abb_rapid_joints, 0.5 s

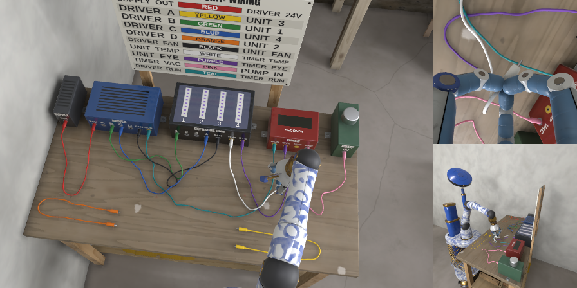R joints 17 22 6 80 10 74 -8, 562 -58 113, 12 19 -97, 99 -11 10, 1, tips 0 -9 133, 5 3 130, -8 7 133. Torso joints 367. Base. Camera 45 97 1478, 41 4 -91, 12 -99 0
MoveAbsJ [16.8,21.7,6.0,79.9,10.2,73.9,-8.1], vmax, fine, tool0;
g_MoveTo 1.1;
Set_thumb [0.0,-9.3,132.8];
Set_index [5.0,3.2,130.0];
Set_middle [-8.0,6.6,133.2];
Set_torso [366.8];
Set_base [0.0,0.0,0.0];

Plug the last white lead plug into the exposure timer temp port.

MoveAbsJ [20.4,18.0,2.6,95.0,24.5,46.1,7.1], vmax, fine, tool0;
g_MoveTo 0.0;
Set_thumb [0.0,-0.6,126.7];
Set_index [-1.8,-0.8,125.0];
Set_middle [2.9,-1.6,123.9];
Set_base [0.2,0.0,0.0];
